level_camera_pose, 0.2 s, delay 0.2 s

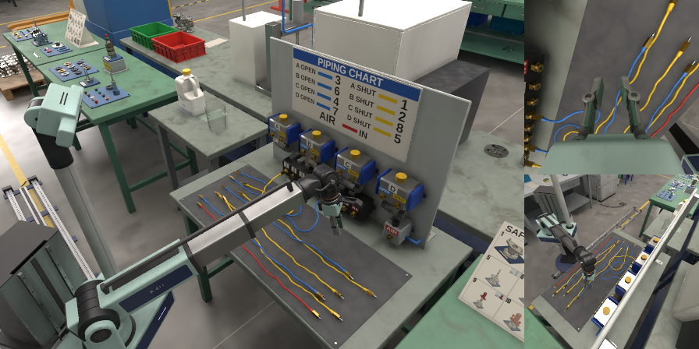R 231 995 971, 24 97 -10, -39 0 -92, 28. Base. Camera 1125, -3 61 80, 100 4 0
R558749493524597490461500408028 B500500500

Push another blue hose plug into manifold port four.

R563754473518597482430500429028
